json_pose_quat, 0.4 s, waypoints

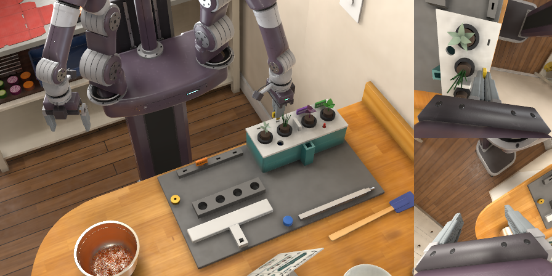R 182 -334 261, 0 0 -100, 42 91 0, 94. L 310 302 151, 0 1 -100, -100 -1 0, 6. Base. Camera 1378 -324 1519, -60 21 -77, 38 92 -5
{"right": {"position": [0.182, -0.334, 0.261], "rotation": [0.001, 0.214, 0.977, -0.002], "gripper": 0.094}, "left": {"position": [0.310, 0.302, 0.151], "rotation": [0.004, -0.710, 0.704, 0.002], "gripper": 0.006}, "base": [0.000, 0.000, 0.000]}

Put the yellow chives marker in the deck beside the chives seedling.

{"left": {"position": [0.310, 0.303, 0.142], "gripper": 0.000}}
